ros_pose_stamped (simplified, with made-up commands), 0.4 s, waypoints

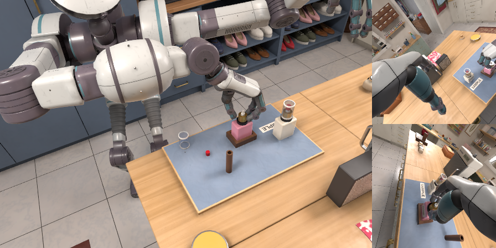R 517 413 999, 0 0 -100, 19 98 0, 26, tips 21 36 153, 34 81 154, 9 84 155. L 455 699 1234, 0 0 -100, -100 0 0, 119, tips 21 14 152, 30 -130 154, 6 -130 154. Camera 1145 214 1606, -71 3 -70, 13 99 -8
right_pose: {position: {x: 0.5168, y: 0.4130, z: 0.9992}, orientation: {x: -0.095, y: -0.995, z: 0.001, w: 0.000}}
right_gripper: {position: 0.0263}
right_thumb: {thumb_x: 0.0213, thumb_y: 0.0358, thumb_z: 0.1527}
right_index: {index_x: 0.0341, index_y: 0.0813, index_z: 0.1541}
right_middle: {middle_x: 0.0092, middle_y: 0.0836, middle_z: 0.1548}
left_pose: {position: {x: 0.4554, y: 0.6994, z: 1.2335}, orientation: {x: -0.707, y: 0.707, z: 0.000, w: 0.000}}
left_gripper: {position: 0.1190}
left_thumb: {thumb_x: 0.0214, thumb_y: 0.0135, thumb_z: 0.1519}
left_index: {index_x: 0.0300, index_y: -0.1296, index_z: 0.1536}
left_middle: {middle_x: 0.0058, middle_y: -0.1301, middle_z: 0.1545}

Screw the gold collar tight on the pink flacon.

right_pose: {position: {x: 0.5175, y: 0.4130, z: 0.9991}, orientation: {x: -0.068, y: -0.998, z: -0.004, w: 0.004}}
right_gripper: {position: 0.0279}
right_thumb: {thumb_x: 0.0213, thumb_y: 0.0337, thumb_z: 0.1527}
right_index: {index_x: 0.0340, index_y: 0.0818, index_z: 0.1540}
right_middle: {middle_x: 0.0092, middle_y: 0.0839, middle_z: 0.1548}
left_pose: {position: {x: 0.4561, y: 0.6993, z: 1.2333}, orientation: {x: -0.707, y: 0.707, z: 0.000, w: 0.000}}
